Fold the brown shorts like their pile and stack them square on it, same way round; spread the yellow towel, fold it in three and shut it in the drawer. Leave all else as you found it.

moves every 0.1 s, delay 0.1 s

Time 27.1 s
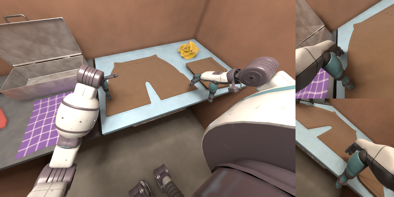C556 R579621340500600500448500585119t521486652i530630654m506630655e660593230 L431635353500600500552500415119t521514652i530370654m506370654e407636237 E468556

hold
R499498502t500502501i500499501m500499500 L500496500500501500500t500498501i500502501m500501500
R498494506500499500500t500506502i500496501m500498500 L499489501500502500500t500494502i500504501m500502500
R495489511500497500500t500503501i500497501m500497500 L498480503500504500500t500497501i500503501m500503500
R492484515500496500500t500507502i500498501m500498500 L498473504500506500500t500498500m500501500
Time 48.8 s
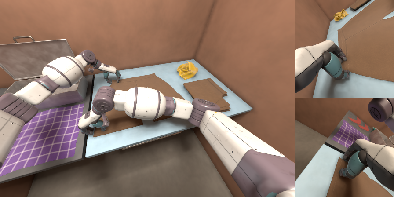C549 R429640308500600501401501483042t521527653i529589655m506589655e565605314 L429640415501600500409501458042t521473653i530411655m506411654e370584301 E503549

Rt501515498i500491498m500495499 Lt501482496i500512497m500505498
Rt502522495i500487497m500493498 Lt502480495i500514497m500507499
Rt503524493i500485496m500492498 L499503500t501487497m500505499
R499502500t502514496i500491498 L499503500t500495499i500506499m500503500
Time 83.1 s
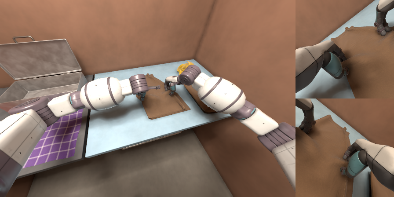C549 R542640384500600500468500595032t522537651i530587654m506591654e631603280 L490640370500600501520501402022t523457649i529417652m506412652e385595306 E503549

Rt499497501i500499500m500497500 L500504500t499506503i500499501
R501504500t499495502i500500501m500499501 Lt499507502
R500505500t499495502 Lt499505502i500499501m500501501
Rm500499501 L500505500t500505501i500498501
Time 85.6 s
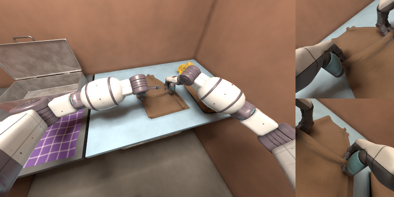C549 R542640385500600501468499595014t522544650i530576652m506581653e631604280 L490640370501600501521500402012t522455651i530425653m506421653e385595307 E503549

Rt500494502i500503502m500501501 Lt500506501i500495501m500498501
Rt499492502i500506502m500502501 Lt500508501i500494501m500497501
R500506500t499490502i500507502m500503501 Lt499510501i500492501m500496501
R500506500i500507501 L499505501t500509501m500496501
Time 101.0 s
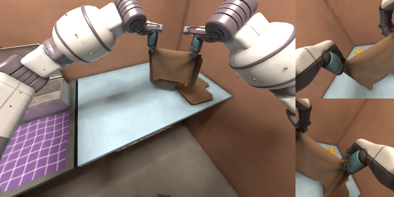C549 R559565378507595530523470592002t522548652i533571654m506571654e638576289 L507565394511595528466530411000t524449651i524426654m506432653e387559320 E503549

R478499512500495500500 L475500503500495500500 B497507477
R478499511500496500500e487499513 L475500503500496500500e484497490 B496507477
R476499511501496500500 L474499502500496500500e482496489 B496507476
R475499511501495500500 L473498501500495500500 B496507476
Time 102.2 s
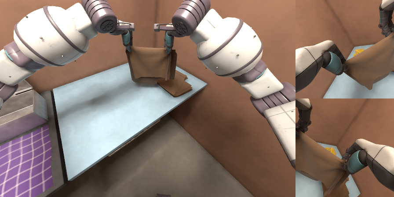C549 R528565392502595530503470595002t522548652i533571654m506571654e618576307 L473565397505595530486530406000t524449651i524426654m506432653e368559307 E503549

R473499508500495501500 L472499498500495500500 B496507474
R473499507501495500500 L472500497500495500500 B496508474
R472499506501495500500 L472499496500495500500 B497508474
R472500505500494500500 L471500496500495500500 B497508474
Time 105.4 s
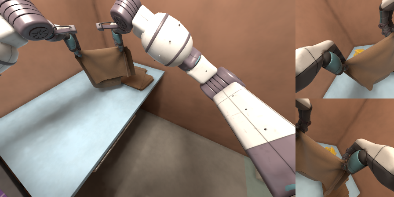C549 R461565399489595528464470588002t522548652i533571654m506571654e574573326 L409565381492595529526530408000t524449651i524426654m506432653e337551265 E503549

L500499499
L499500500
hold
hold
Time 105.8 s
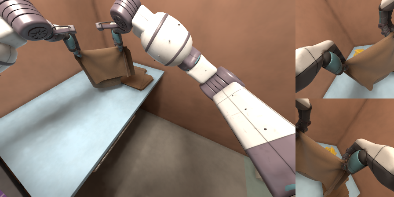C549 R461565399489595528463470588002t522548652i533571654m506571654e574573326 L409565381492595529526530408000t524449651i524426654m506432653e336551265 E503549

hold
hold
hold
hold
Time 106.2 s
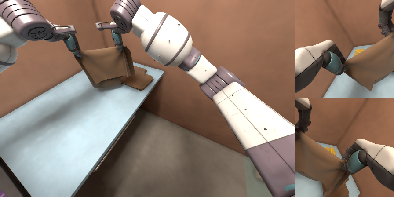C549 R461565399489595528463470588002t522548652i533571654m506571654e574573326 L409565381492595529526530408000t524449651i524426654m506432653e337551265 E503549

hold
hold
hold
hold
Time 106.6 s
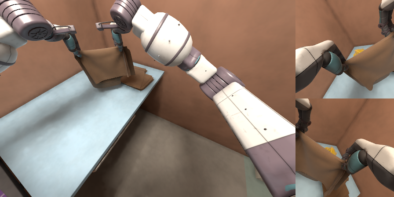C549 R461565399489595528463470588002t522548652i533571654m506571654e574573326 L409565381492595529526530408000t524449651i524426654m506432653e337551265 E503549

hold
R502500501500501500500 L502499503500501500500
R505499503501502500500 L504499508500502500500
R509499505501504500500 L507499514501504500500
R512499506501506500500 L510499518501506500500
R515499507501507500500 L512499522501507500500
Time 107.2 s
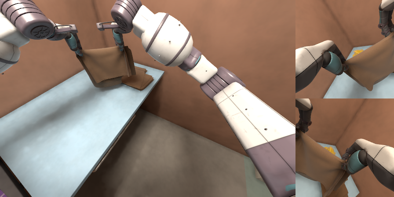C549 R463565400490595529466469589002t522548652i533571654m506571654e574573326 L411565384493595530523530408000t524449651i524426654m506432653e338552267 E503549

R516499508501507500500 L513498524502507500500
R517499510501508500500 L514498526502508500500
R517499510501508500500 L514498526502508500500
R516498510502508500500 L514499526502508500500e509502516
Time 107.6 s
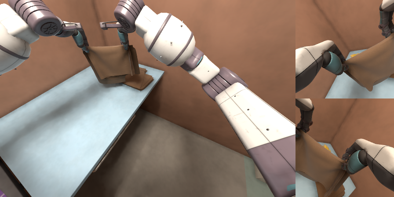C549 R469565404493595531476468592002t521548652i533571654m506571654e576573325 L416565394496595532513532406000t525449651i524426654m506432653e341554274 E503549

R515498510502508500500 L514499525502508500500
R515499510502508500500 L513499525502508500500
R515499511502508500500e505496499 L513498526502508500500
R516500512501508500500 L513499526502508500500
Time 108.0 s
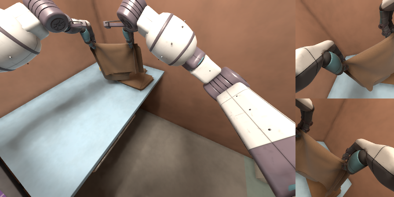C549 R476564408496594534486466593002t521548651i533571654m506571654e578573325 L422564405499594534502534406000t525449651i524426654m506432653e346555281 E503549

R515499512501508500500 L514499526502508500500
R515500512501508500500 L513501525502507500500
R514499512502508500500 L513499526502507499500
R514499513502508500500 L513499526502508499500
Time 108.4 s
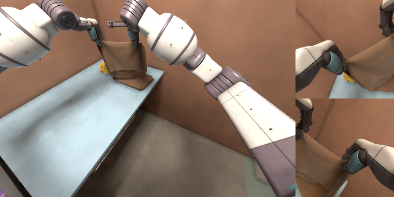C549 R482564413500594535497465594002t520548651i533571654m506571654e578572325 L428564416503594535491535407000t525449651i524426654m506432653e351557289 E503549

R513499513502508500500 L513499526502508500500
R513499514502507500500 L513500526502507500500e514499517
R513499514501506500500 L514500526501506500500
R514500515501506500500 L513500526501505500500
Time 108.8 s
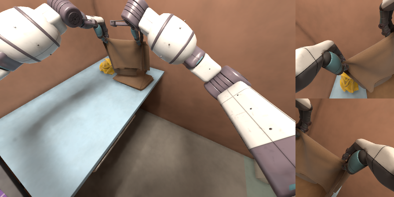C549 R488564419503593537507462592002t520548651i533570654m506572654e578572325 L434564427508593536481537409000t525449651i524426654m506432653e357558296 E503549

R513499515501505500500e501494501 L514499526502505499500
R513500515501505500500 L514500526502505499500
R513499515502505500500 L514500526502505500500
R513501515502505500500 L515500526501505500500
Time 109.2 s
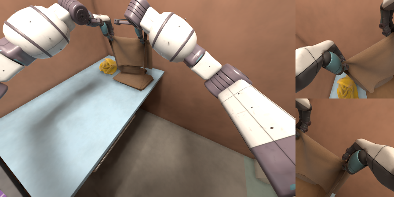C549 R494564425506592538515462591002t520548651i533570654m506572654e578570326 L441564438511592537474538411000t526449651i524426654m506432653e365558304 E503549

R513501516501505499500 L515500526501505500500
R514501517501505499500 L515500526501504499500
R513500517501505500500 L515501526502504499500
R512501516501505500500 L515501526502505500500e524497517
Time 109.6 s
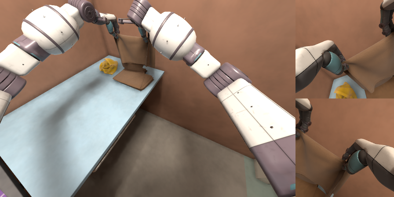C549 R500565433510592539522460589002t520548651i533570654m506572655e576569326 L448565450515592536467539414000t526449651i524426654m506432653e378558314 E503549

R512500516502505500500 L514501526502505500500e525495518
R512501516502505500500 L514500525501504500500
R511502517501505500500e496494502 L514502524501504500500
R511501517501505499500 L514501525502505499500
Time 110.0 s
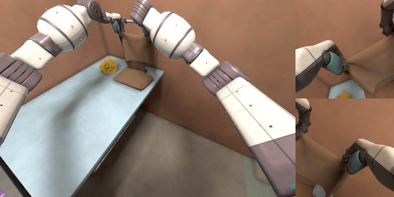C549 R505565439512591539528459587002t520548651i533570654m506572655e575568327 L454565460517592536462540417000t526449651i524426654m506432653e386557320 E503549

R511501517501505499500 L513503524502505499500i505527489
R509505517501504500500 L512505524501504500500
R508507517501504500500 L511506523501503500500
R507510515501503500500 L510510520501503500500t497468484m501509496
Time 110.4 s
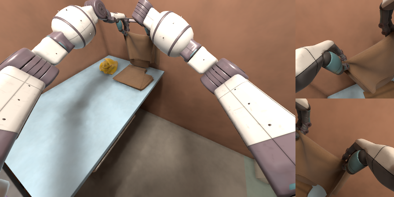C549 R509566447516591539534458584002t519549651i533570654m506572655e572565328 L460567470520591536456542420000t530449651i534427655m506433652e399556327 E503549

R505513513501502500500 L508513517
R503512510501501500500 L505511513500501500500
R502508507501501500500 L503507509500501500500t497467484
R501503503 L501503504
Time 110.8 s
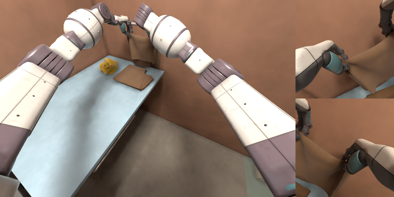C549 R512571452517591539536458583002t519549651i533569654m506572655e569566328 L463571477522591536454542422000t530449651i536427655m506433653e411555331 E503549

hold
Lm500509496
hold
hold
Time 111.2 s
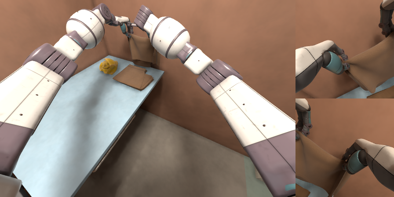C549 R512572453517590539537457583002t519549651i533569654m506572655e569567328 L463572479522591536453542422000t530449652i536427655m506434653e414555332 E503549

hold
hold
hold
hold
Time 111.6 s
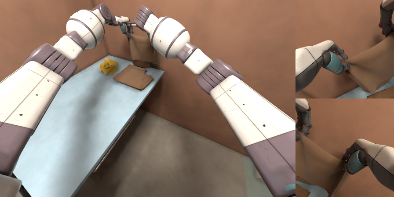C549 R512572453517590539537457583002t519549651i533569654m506572655e569567328 L463573479522591536453542422000t530449652i536427655m506435652e413555332 E503549

hold
hold
hold
hold
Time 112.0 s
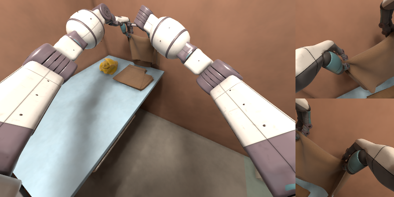C549 R512572453517590539537457583002t519549651i533569654m506572655e569567328 L463572479522591536453542422000t530449652i536427655m506435652e413555332 E503549

hold
hold
hold
hold
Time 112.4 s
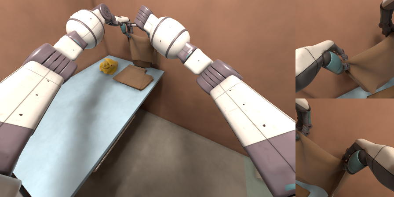C549 R512572453517590539537457583002t519549651i533569654m506572655e569567328 L463572479522591536453542422000t530449652i536427655m506435652e413555332 E503549

hold
hold
hold
hold
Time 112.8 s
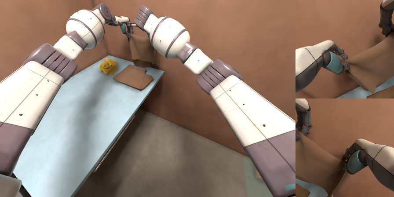C549 R512572453517590539537457583002t519549651i533569654m506572655e569567328 L463572479522591536453542422000t530449652i536427655m506435652e413555332 E503549

hold
hold
hold
hold
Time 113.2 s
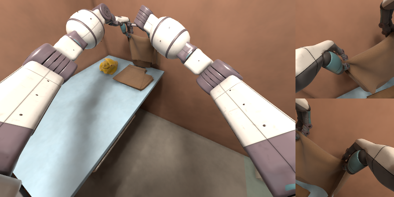C549 R512572453517590539537457583002t519549651i533569654m506572655e569567328 L463572479522591536453542422000t530449652i536427655m506435652e413555332 E503549

hold
hold
hold
hold
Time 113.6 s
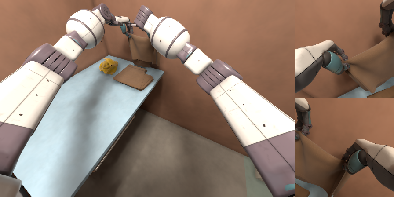C549 R512572453517590539537457583002t519549651i533569654m506572655e569567328 L463572479522591536453542422000t530449652i536427655m506435652e413555332 E503549

hold
hold
hold
hold
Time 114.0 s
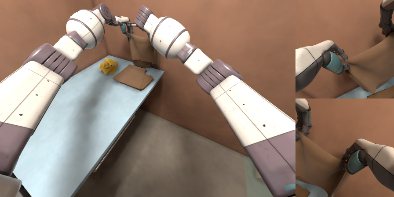C549 R512572453517590539537457583002t519549651i533569654m506572655e569567328 L463572479522591536453542422000t530449652i536427655m506435652e413555332 E503549

hold
hold
hold
hold
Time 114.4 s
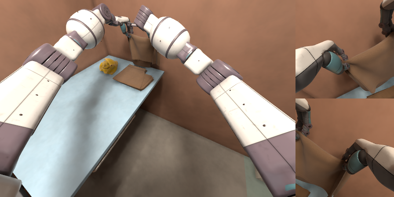C549 R512572453517590539537457583002t519549651i533569654m506572655e569567328 L463572479522591536453542422000t530449652i536427655m506435652e413555332 E503549

hold
hold
hold
hold
hold
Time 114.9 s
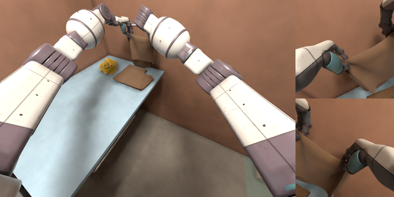C549 R512572453517590539537457583002t519549651i533569654m506572655e569567328 L463572479522591536453542422000t530449652i536427655m506435652e413555332 E503549

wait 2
R498502500 L498502500
R496505501499500500500 L496505500
R494509501 L494509501
R493511501e495501501 L492511501
R494516499e498504500 L493515498501501500500
